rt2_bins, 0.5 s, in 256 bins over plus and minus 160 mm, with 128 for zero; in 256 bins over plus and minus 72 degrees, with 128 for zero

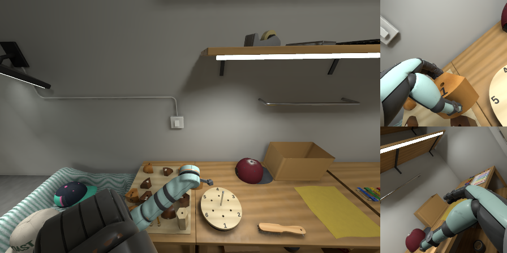R 320 -273 1076, 49 87 -2, 87 -49 6, 81, tips 13 -10 103, 18 89 104, 3 90 105. L 379 370 987, 15 1 -99, -66 -74 -11, 52, tips 13 -5 105, 17 -70 105, 3 -70 105. Base. Head 46 28. Camera 64 67 1537, 60 64 -48, 72 -69 -1

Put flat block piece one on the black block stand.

0 128 127 128 128 128 128 0 128 128 128 128 128 128 128 128 128 145 20 148 134 115 128 137 128 128 128 128 128 128 128 128 128 128 128 128 128 128
